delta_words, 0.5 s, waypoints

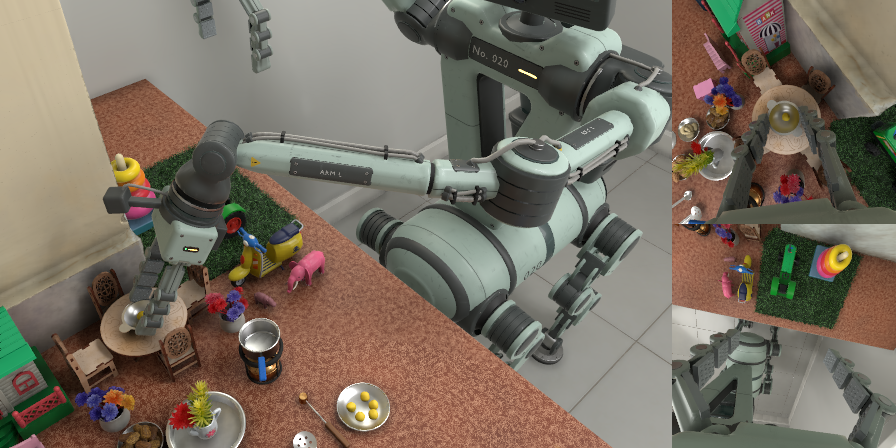R -140 412 775, 0 100 0, -66 0 75, 116. L -241 612 493, -47 86 -18, -36 0 93, 45. Camera 691, 0 69 72, 100 0 0

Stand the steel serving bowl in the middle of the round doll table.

L right 5 up 9 away 2 open 15
